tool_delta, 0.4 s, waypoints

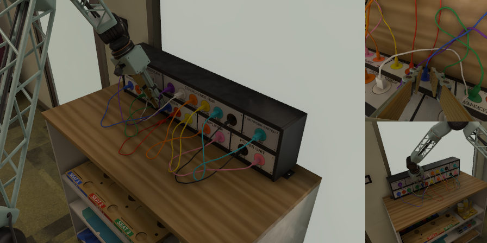R -104 724 1226, 47 88 -1, -64 35 69, 24. Base. Camera 817, 0 56 83, 100 0 0

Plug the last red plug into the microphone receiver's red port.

R536498439488511503493 B500500500
